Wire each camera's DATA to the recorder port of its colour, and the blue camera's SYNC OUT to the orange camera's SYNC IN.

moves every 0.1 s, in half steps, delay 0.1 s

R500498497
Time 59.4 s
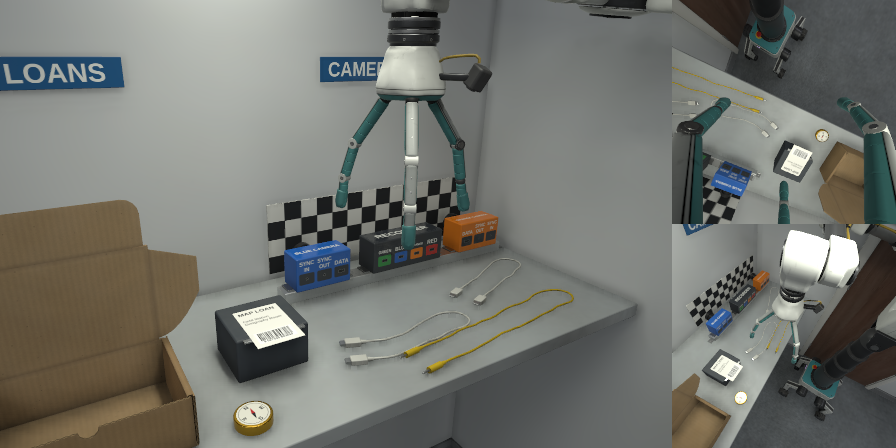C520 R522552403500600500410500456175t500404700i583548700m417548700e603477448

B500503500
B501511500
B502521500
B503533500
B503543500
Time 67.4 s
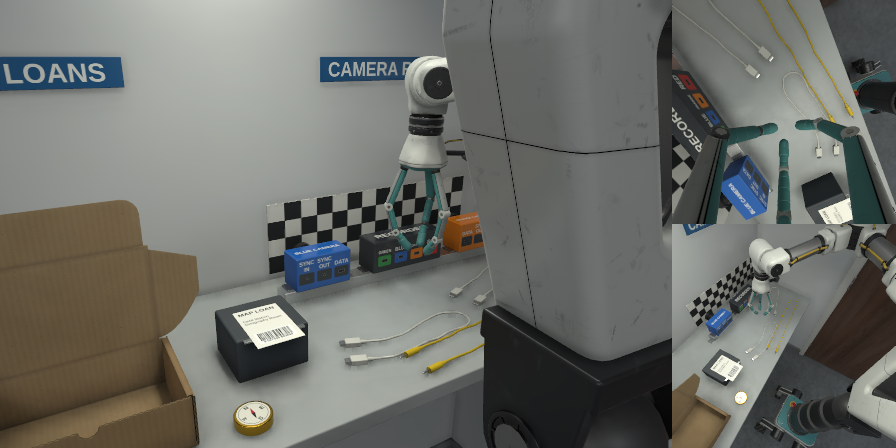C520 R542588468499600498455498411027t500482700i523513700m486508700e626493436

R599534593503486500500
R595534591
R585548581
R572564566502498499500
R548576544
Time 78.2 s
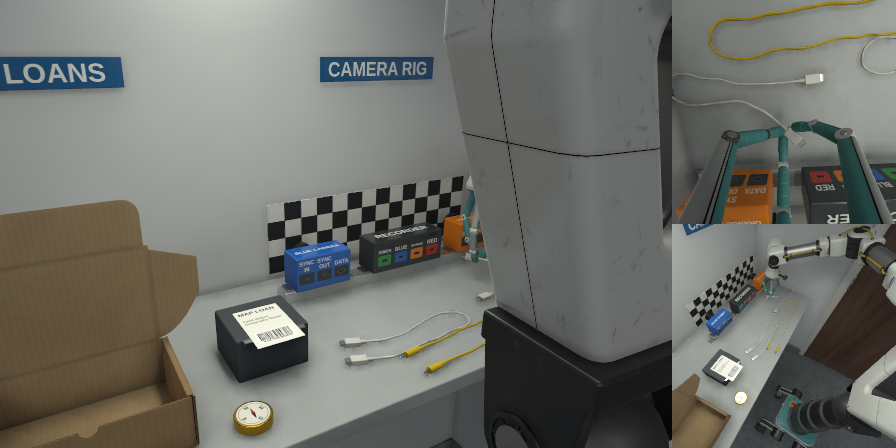C520 R580609506498600500401498511009t500494700i517510700m493503699e630501434

R521490522500552500500
R521492522500552500500
R521492522500552500500e486500505
R519494523500552500500e482502509
R516494525500550500500e477502509
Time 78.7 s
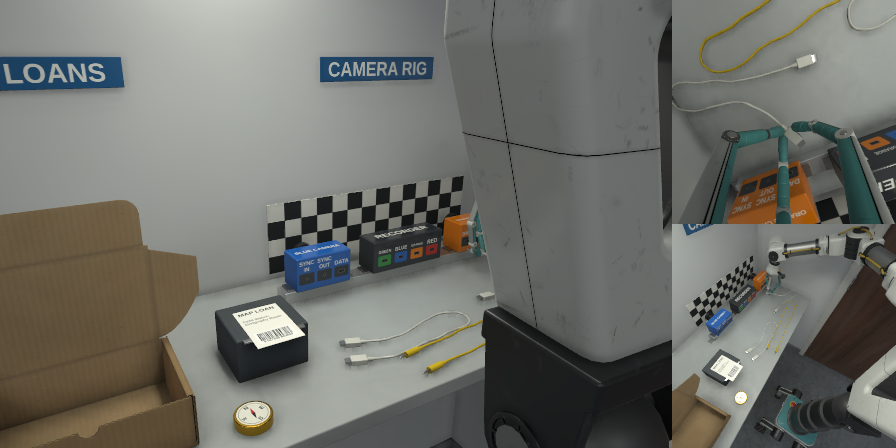C520 R585608510499600501411498545009t500494700i517510700m493503699e628501434

R512496533500546500500e467508512
R507500540502540499500
R498504541502528499500
R491506534
R491504522
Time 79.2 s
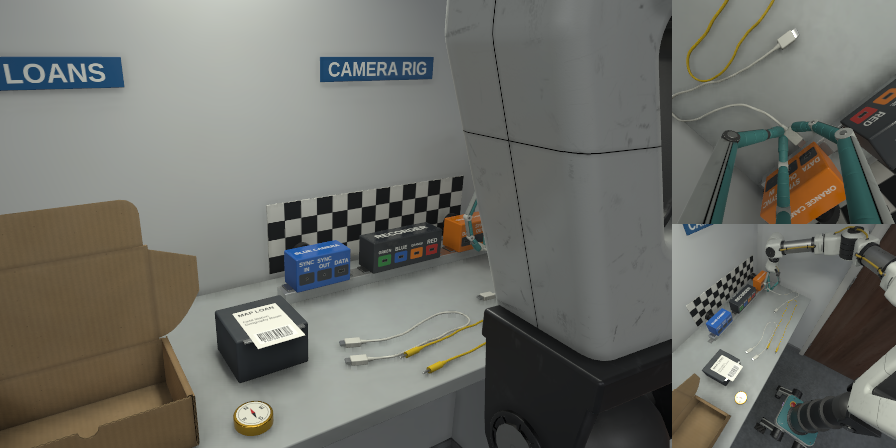C520 R587608518499600501426498568009t500494700i517510700m493503699e621503437

R494502509
hold
hold
hold
R500496500
R501496502
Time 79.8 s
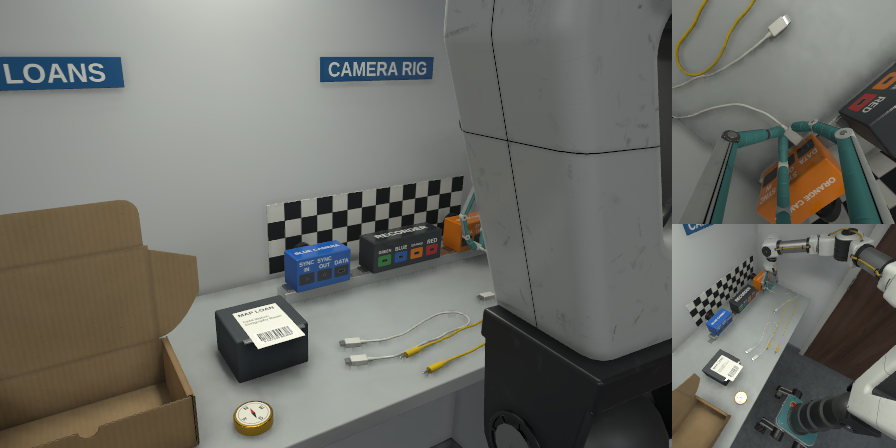C520 R586609521499600502427498569009t500494700i517510700m493503699e619504438

R498496504
R496498505
R494496505
R494496505501500502500
R497496502505500504500
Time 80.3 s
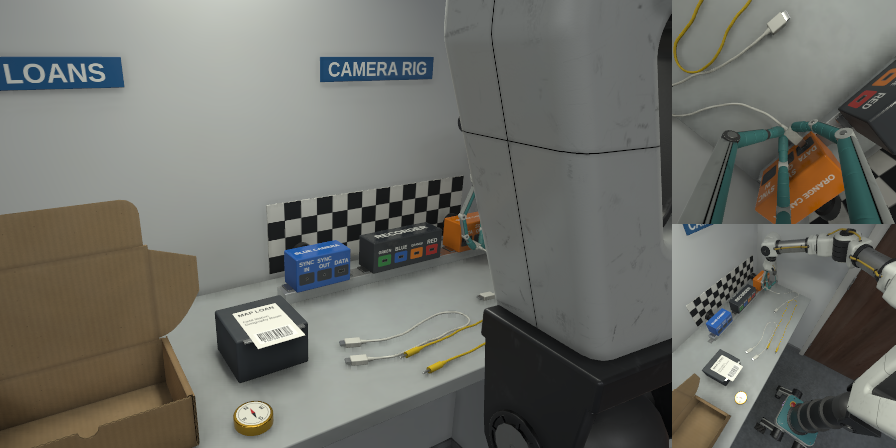C520 R585609522499600501427498569009t500494700i517510700m493503699e616505439

R498496501513500508500i498499499m502501501
R500496497521500512500i496499498m503502501
R499496496526500515500i494498497m504502501
R498496494528500517500i490497496m506502500
R497496492528500517500i487497496m507501499
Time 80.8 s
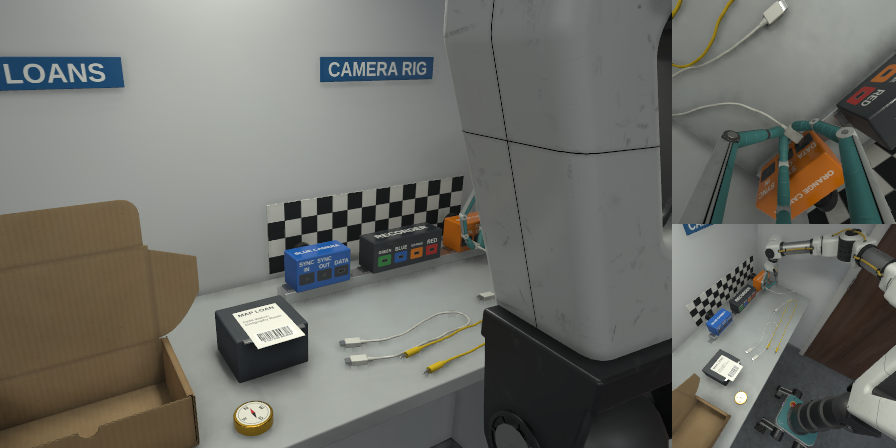C520 R586609523494599512428487568010t500494700i519510700m493504701e628504434

R494496495520500513500i484496496m508501498
R493494498i481496496m509501496
hold
R493492500502500503500
Ri496499499m502500499
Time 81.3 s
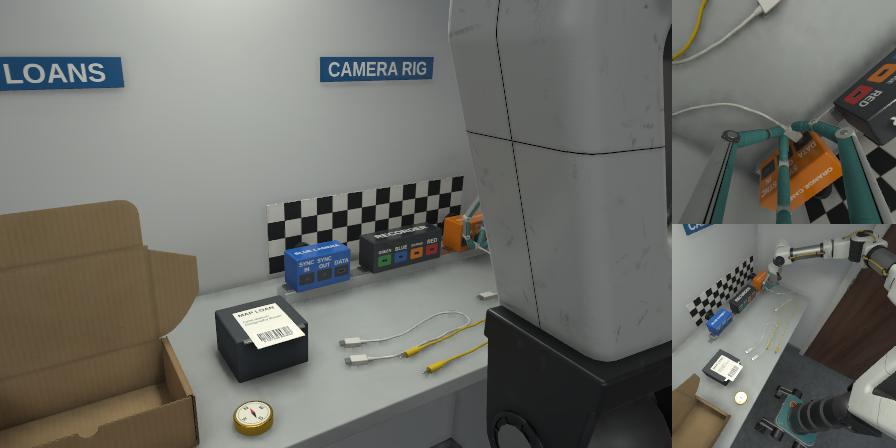C520 R585610523488597522429476566010t500494700i518509700m493503700e634504431

Ri494499498m503499498
Rt500516492i492498497m504499498
Ri488498495m506499497
Ri485497495m508499497
Ri483495494m509498497
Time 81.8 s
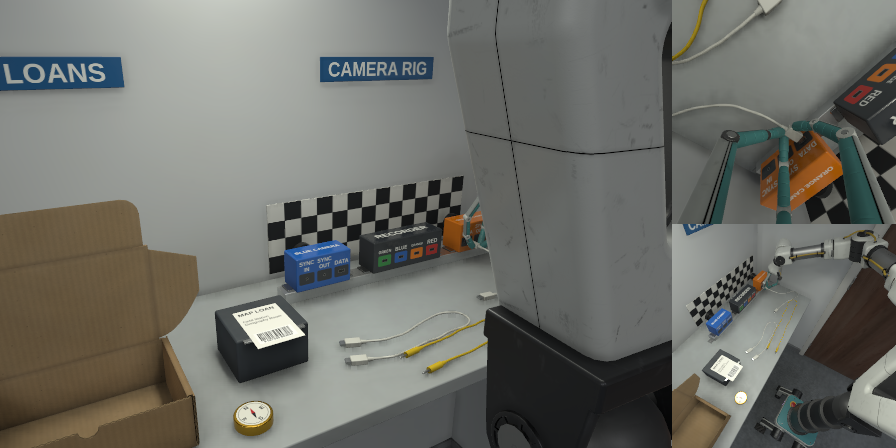C520 R586609523487597522429476566009t500497698i518511700m493504699e635504431

Ri480493494m510497497
Ri480492495m510496498
hold
hold
hold
